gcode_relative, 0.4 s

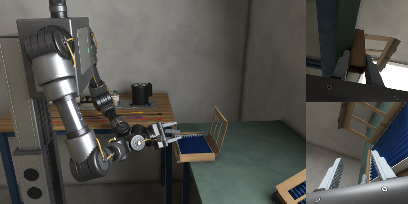R 503 4 96, 90 44 1, 25 -50 -83, 57. L 529 122 15, 97 -24 0, -1 -1 100, 29. Base. Camera 339 -1095 602, 5 95 -31, 100 -6 -2

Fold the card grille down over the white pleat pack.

T1 G91 G1 X46.2 Y-0.7 Z42.8 A-39.2 B-17.1 C10.0 S65.4
T2 G91 G1 X0.0 Y0.0 Z0.0 A0.0 B0.0 C0.0 S0.0
